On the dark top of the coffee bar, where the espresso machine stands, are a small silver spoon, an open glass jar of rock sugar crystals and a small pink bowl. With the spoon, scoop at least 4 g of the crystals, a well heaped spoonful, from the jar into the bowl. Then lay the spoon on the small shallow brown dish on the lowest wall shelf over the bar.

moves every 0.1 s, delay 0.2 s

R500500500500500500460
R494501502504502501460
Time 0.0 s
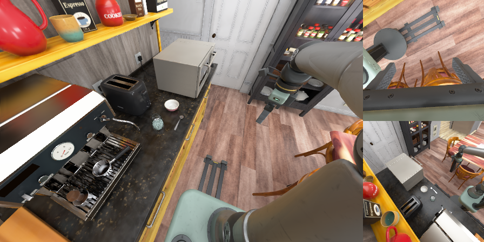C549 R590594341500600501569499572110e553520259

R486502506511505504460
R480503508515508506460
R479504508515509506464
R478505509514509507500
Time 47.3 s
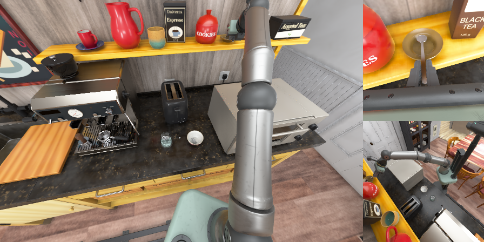C549 R569555449501560580600500500009e556560322

R502501500500500500517
hold
R499499499
Re501502502
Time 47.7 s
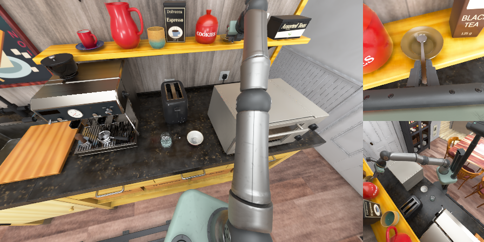C549 R569555449500561579600500500026e558564325

hold
hold
hold
R500493497502500500500e488473484
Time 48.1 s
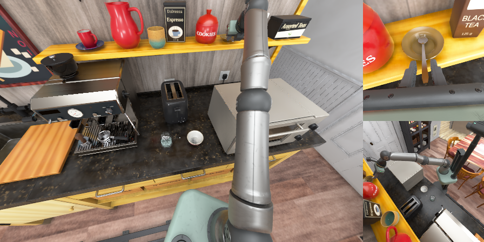C549 R569555449500561579600500500026e558565325

R500488492503500500500e481456472
R499481483504500500500e483457468
R500481479504500500500
R500480471504500500500
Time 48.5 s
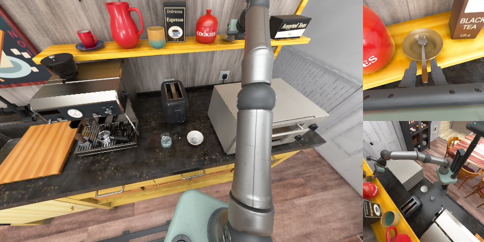C549 R569551446500558581600500500026e553551315

R499479464503500500500
R499481460
R500484458500500500500
R500488466
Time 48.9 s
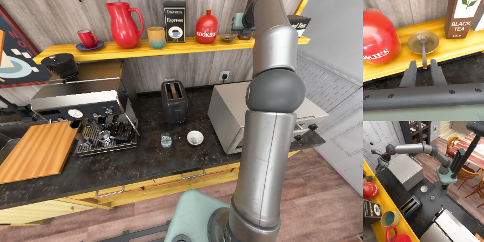C549 R569542430500554584600500500026e549534296

R500495484
hold
hold
hold
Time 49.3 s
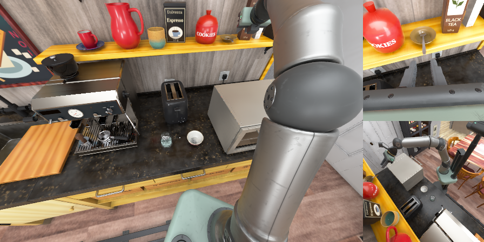C549 R569539421500554584600500500026e548528286

hold
hold
hold
hold
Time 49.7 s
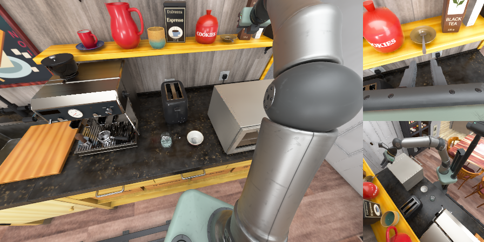C549 R569539421500554584600500500026e548529287

hold
hold
hold
hold
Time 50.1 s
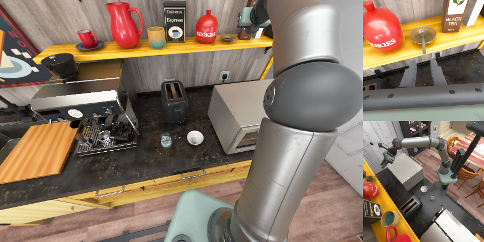C549 R569539421500554584600500500026e548529287

hold
hold
hold
hold
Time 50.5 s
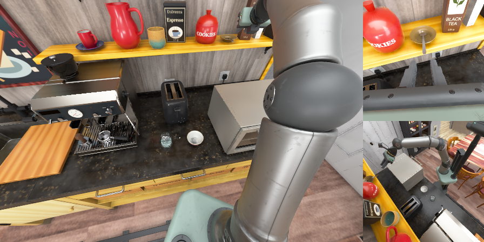C549 R569539421500554584600500500026e548529287

done
